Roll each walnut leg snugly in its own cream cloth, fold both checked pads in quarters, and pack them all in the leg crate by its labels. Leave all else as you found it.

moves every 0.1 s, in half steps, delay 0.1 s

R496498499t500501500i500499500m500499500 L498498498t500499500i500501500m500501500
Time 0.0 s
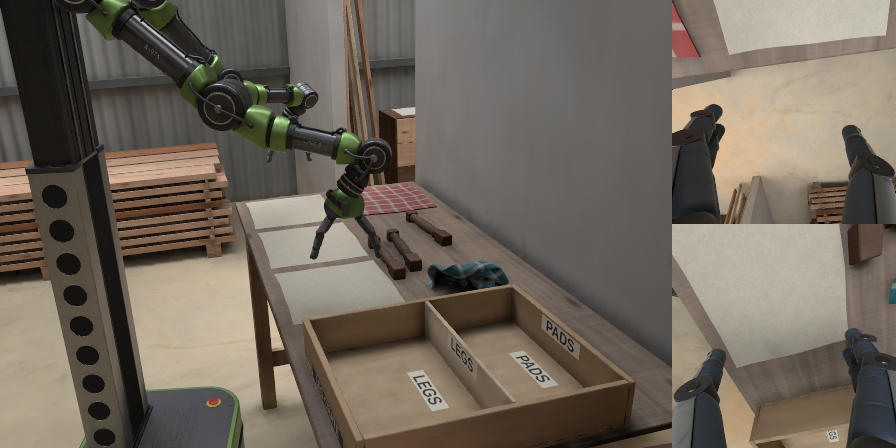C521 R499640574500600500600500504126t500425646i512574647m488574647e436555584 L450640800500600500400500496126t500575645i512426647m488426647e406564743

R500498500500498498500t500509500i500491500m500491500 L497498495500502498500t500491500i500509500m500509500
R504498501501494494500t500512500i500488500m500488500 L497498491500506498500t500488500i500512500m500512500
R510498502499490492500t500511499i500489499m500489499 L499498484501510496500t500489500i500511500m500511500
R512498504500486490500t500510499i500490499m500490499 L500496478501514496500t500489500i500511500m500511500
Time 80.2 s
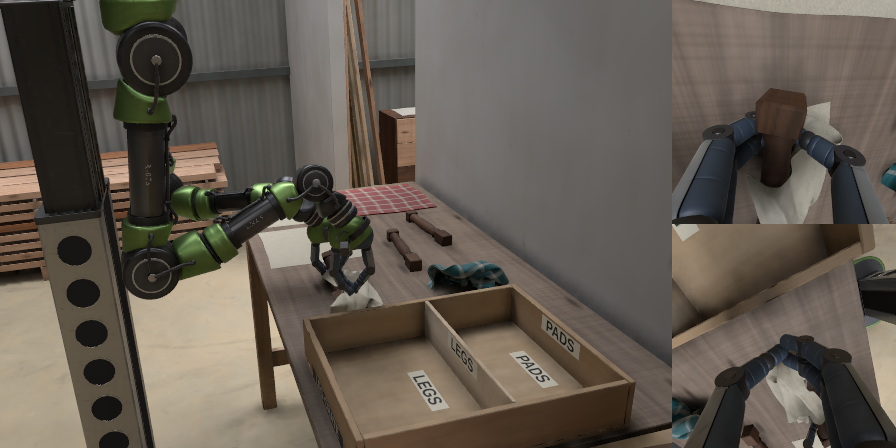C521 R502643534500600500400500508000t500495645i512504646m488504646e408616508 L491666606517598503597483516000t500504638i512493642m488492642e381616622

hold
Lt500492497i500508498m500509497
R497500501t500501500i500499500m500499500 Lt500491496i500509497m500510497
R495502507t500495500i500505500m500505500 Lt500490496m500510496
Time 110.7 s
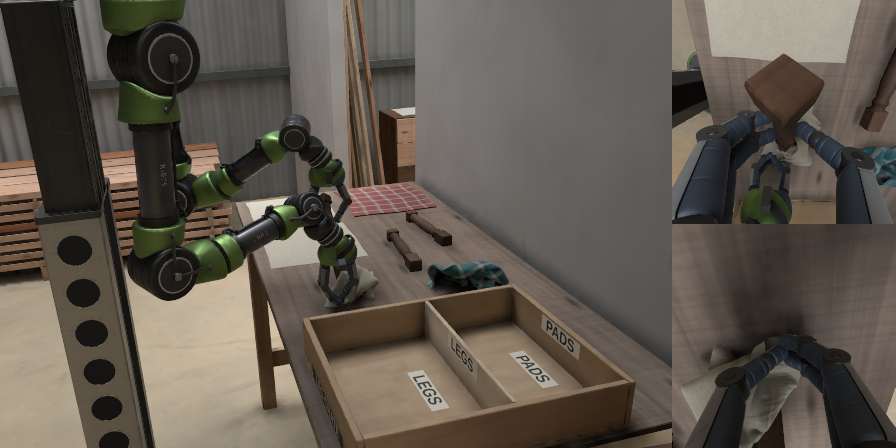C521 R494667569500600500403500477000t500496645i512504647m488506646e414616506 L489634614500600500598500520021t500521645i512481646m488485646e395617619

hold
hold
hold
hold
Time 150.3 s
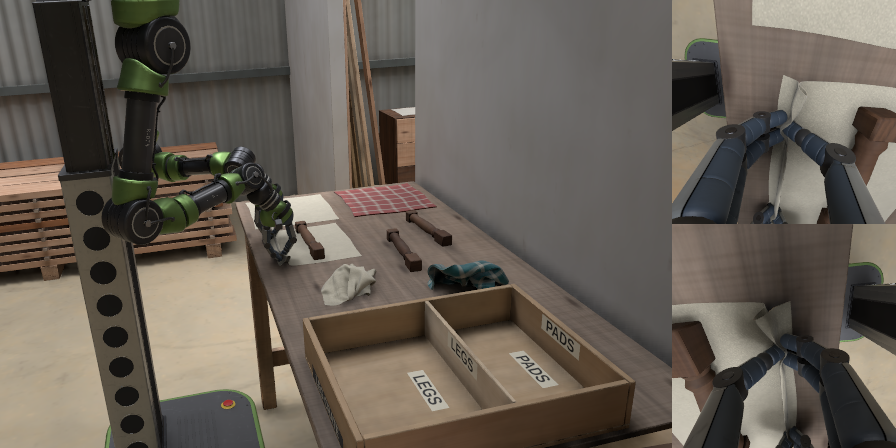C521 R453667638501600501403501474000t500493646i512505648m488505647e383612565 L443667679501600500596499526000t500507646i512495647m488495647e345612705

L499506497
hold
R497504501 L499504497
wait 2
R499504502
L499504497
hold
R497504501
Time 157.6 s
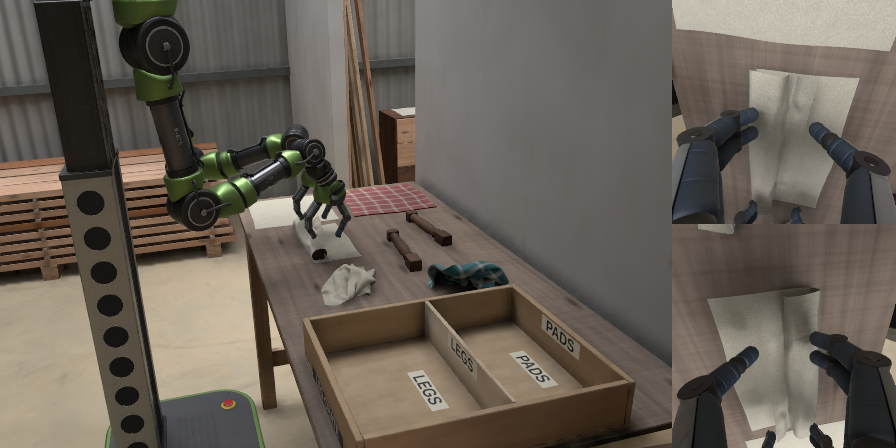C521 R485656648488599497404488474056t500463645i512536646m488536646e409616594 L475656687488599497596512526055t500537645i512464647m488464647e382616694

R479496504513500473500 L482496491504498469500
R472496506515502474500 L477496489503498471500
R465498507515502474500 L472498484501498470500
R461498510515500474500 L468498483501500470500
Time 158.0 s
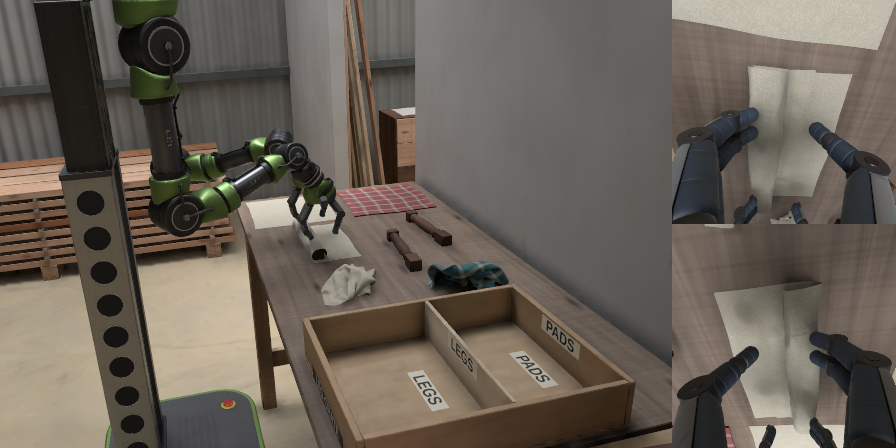C521 R482656648504600504403505474056t500463645i512536646m488536646e400617587 L473656685505600499596495527056t500537645i512464647m488464647e370617695

R463500511513500473500 L470500484501500470500
R466500510513500473500 L472500484501500470500
R471504508513502473500 L477504487502498468500
R475508507513502473500 L481510488504498469500
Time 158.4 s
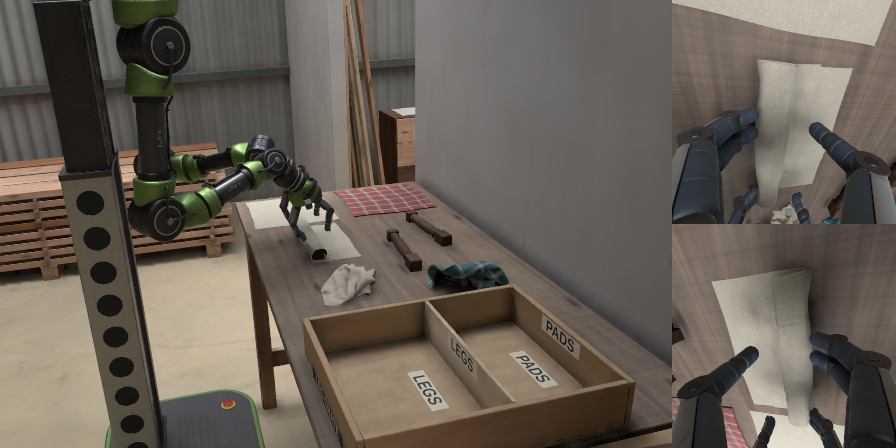C521 R477656650519597511405522476056t500463645i512536646m488536646e391616579 L468656683522597500594479527056t500537645i512464647m488464647e358616698

R480516507512502475500 L484516491503498471500
R483524506510502474500 L486522492505498472500
R487526506509502478500 L490526494503498475500
R490524504508502480500 L491524494503500477500
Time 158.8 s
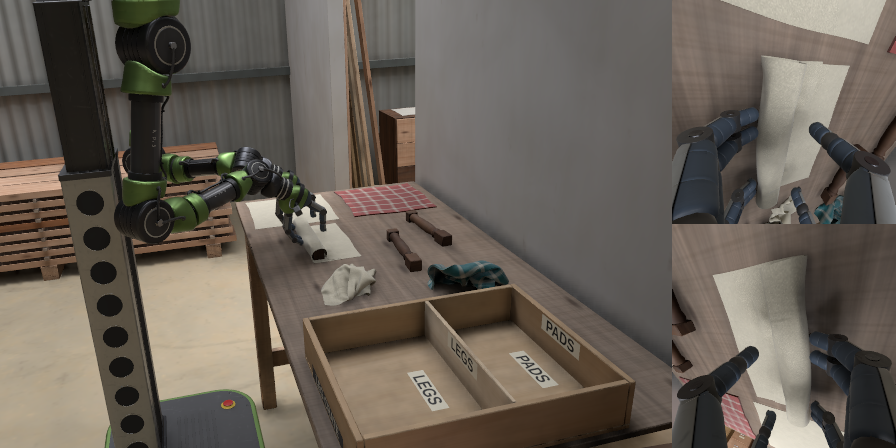C521 R474658652534592517410537479056t500463645i512536646m488536646e387614571 L466659682538592503588462528056t500537645i512464647m488464647e349613703

R492520503508500486500 L493520495502500484500
R492514503506500490500 L495516496501500487500
R495510502503500493500
hold
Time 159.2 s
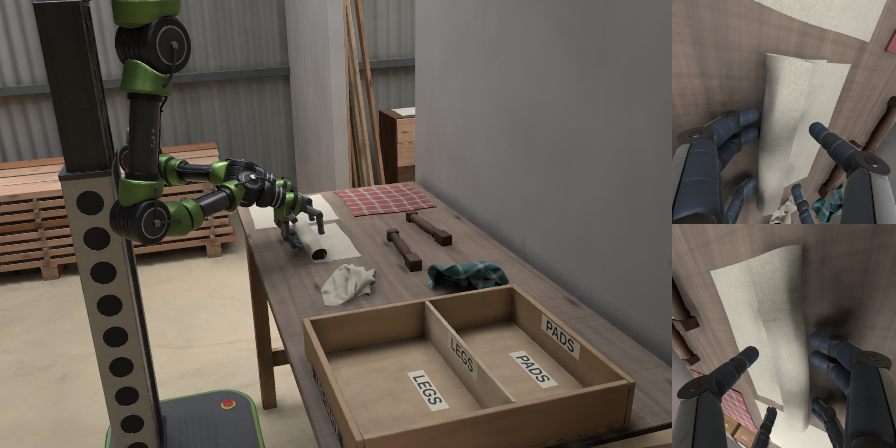C521 R473662653542589521413545481056t500463645i512536646m488536646e386613567 L466662681547588504584454528056t500537645i512464647m488464647e345612706

hold
hold
hold
R501498498499500504500 L500498500499500504500t500499500i500501500m500501500
R503498499499500508500t500504500i500497500m500497500 L500498500499500508500t500496500i500503500m500503500
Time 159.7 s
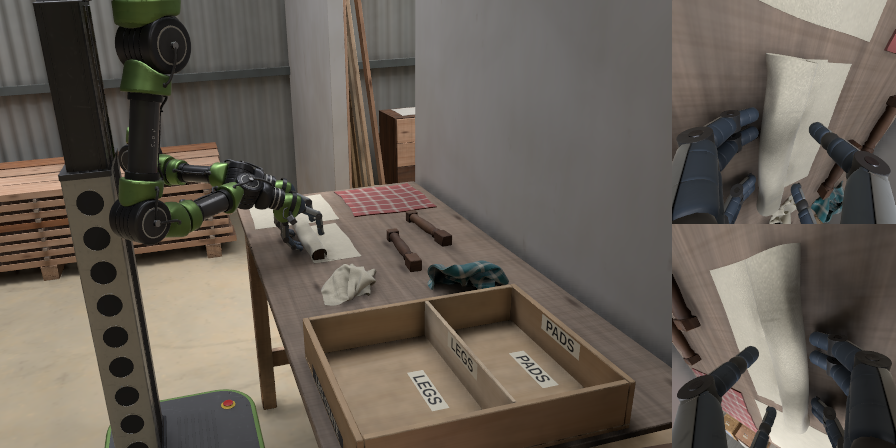C521 R473662653543588521414547481056t500463645i512536646m488536646e386613566 L466662681548588504584453528056t500537645i512464647m488464647e345612706

R504498501496498516500t500502500i500498500m500498500 L502498501497502514500t500499500i500501500m500501500
R504498501494498521500t500503500i500497500m500497500 L504500501496502522500t500496500i500503500m500503500
R506498502493498529500t500499500i500499500m500499500 L506500500493502527500t500501500i500501500m500501500
R507498505491496533500t500499500 L508500501491504533500t500501500i500500501
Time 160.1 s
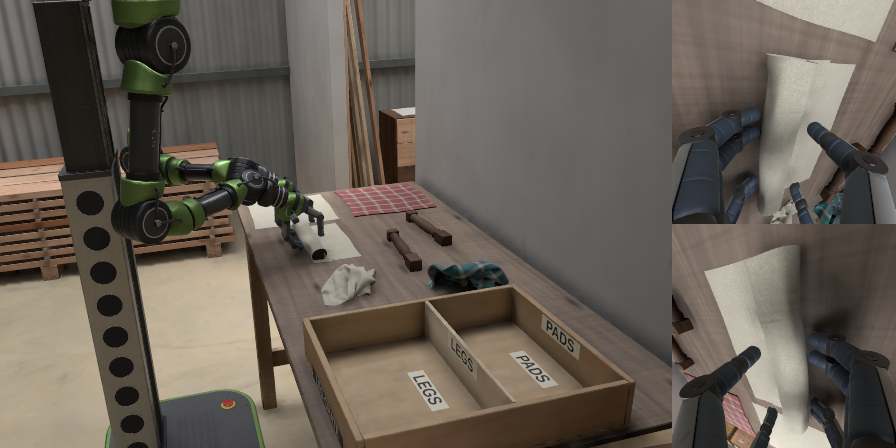C521 R473662653536591519410540480052t500465645i512534647m488534646e387614569 L466662681541591502587460528052t500534645i512466647m488466647e347613704

R507498505490496535500t500499500i500501500 L509498499490504535500i500499500
R507498505490496537500 L508498501490504537500
R507498503491496538500 L506498500490504537500
R507500503491496538500 L506498500489504539500
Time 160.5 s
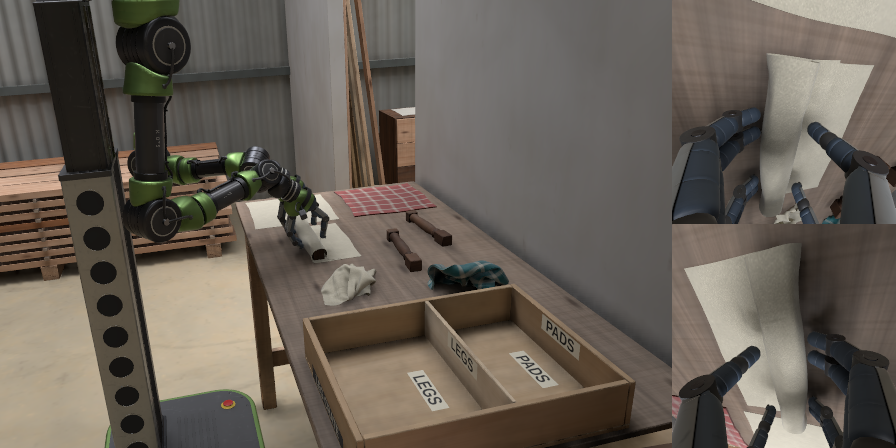C521 R474662653517597515405520477052t500465645i512534647m488534646e390616577 L467663681523597497594479528052t500535645i512466647m488466647e354615699

R507500503490496537500 L507498499490504537500
R508500501490496537500 L508498501490504537500
R508498501490496537500 L508500501490506537500
R506498500490496537500 L507500503490506537500
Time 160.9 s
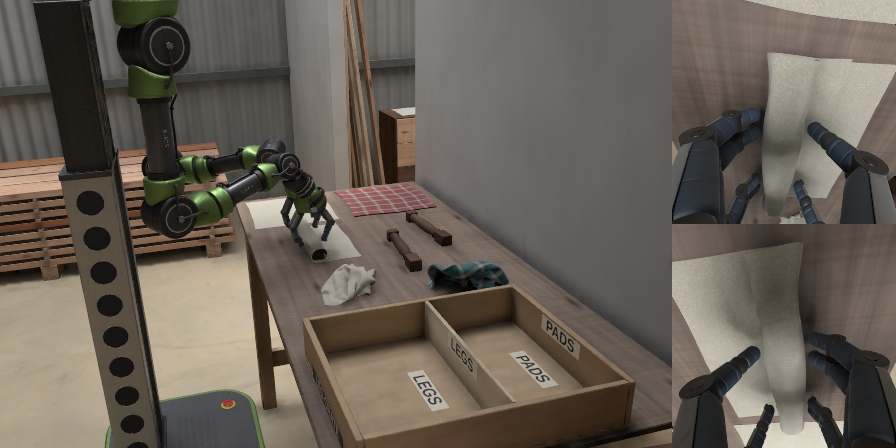C521 R475663654496599509403498474052t500465645i512534647m488534646e398617586 L468663681502599490596501527052t500535645i512466647m488466647e365617696

R508498501490496537500 L507500503490504537500
R508500501490496537500 L507498503490504537500
R508500501491496533500 L507498503491504533500
R506498500493496529500 L507498503493504529500
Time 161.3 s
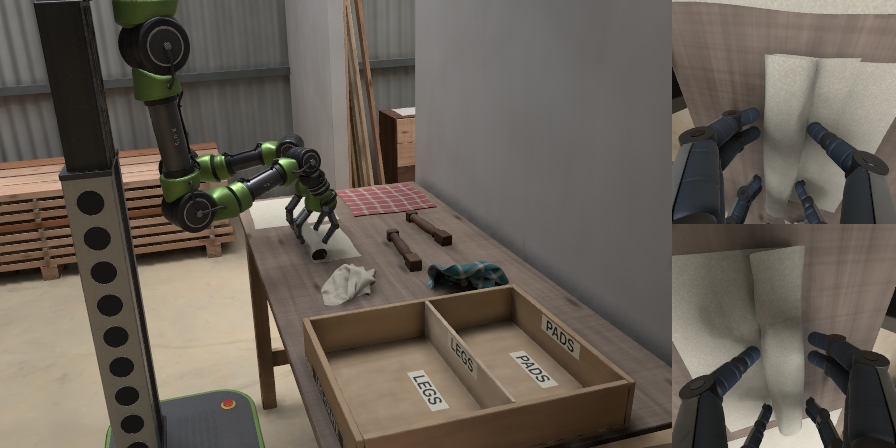C521 R476663654474597503407476473052t500465645i512534647m488534646e407616594 L469663681480597484594523523052t500535645i512466647m488466647e378617694

R504498500495496524500 L506498502495502524500
R503498499495498517500 L502498501495502517500
hold
hold
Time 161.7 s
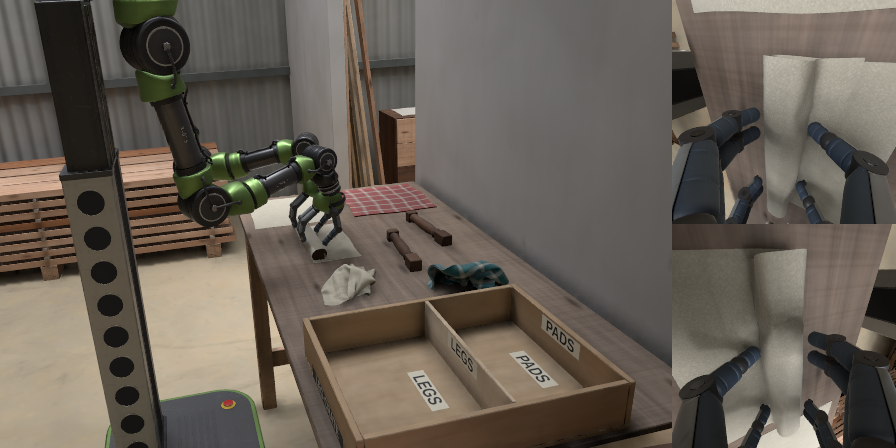C521 R477663654460592499412461472052t500465645i512534647m488534646e415615599 L470663682465592481590538520052t500535645i512466647m488466647e388616694

hold
hold
Rt500504500i500496500m500496500 Lt500496500i500504500m500504500
Rt500505500i500495500m500495500 L500500500t500495500i500505500m500505500
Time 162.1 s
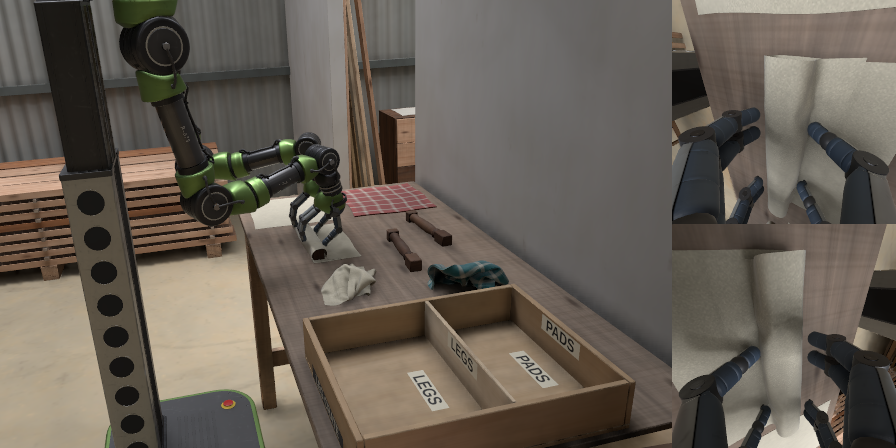C521 R477663654458591498413459472052t500465645i512534647m488534646e416615599 L470663682464591480589540520052t500535645i512466647m488466647e389615694

R500500500i500495500 Lt500495500i500505500m500505500
Rt500505500i500495500m500495500 Lt500495500i500505500m500505500
R498500499t500505500i500495500m500495500 L498500499t500495500i500505500m500506500
Rt500505500i500495500m500495500 Lt500495500i500505500m500506500
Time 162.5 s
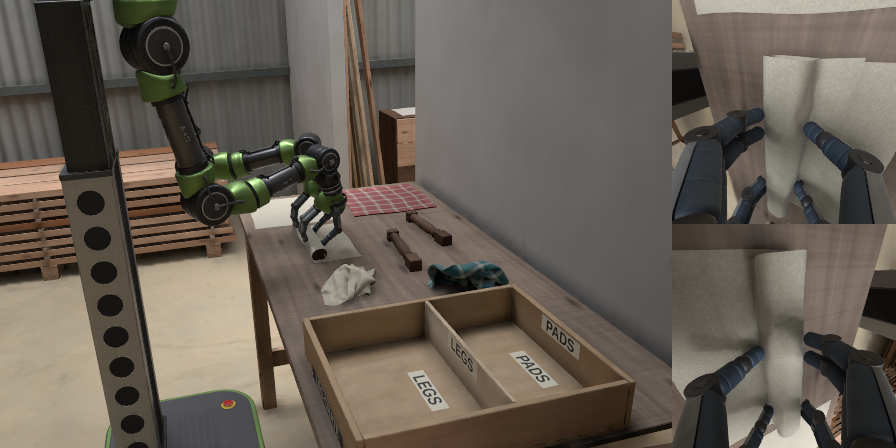C521 R477663654458591498413459472042t500470645i512529647m488529646e416615599 L470663682464591480589540520041t500530645i512471647m488472647e389615694

Rt500505500i500495500m500495500 Lt500495500i500505500m500506500
Rt500505500i500495500m500495500 Lt500495500i500505500m500506500
Rt500505500i500495500m500495500 Lt500495500i500505500m500506500
Rt500505500i500495500m500495500 Lt500495500i500505500m500506500
